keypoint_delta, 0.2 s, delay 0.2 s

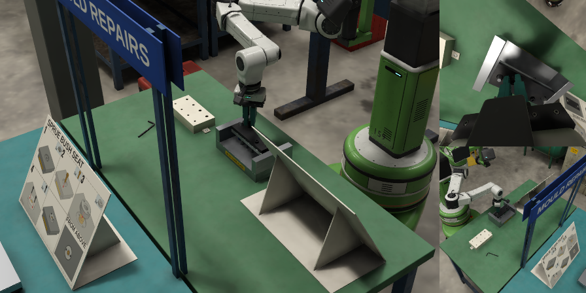R 69 1128 1588, 0 100 0, 97 0 -26, 11. Base. Camera 2103, -2 61 79, 100 3 0

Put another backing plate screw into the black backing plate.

R500510500511501497489501503 B500500500
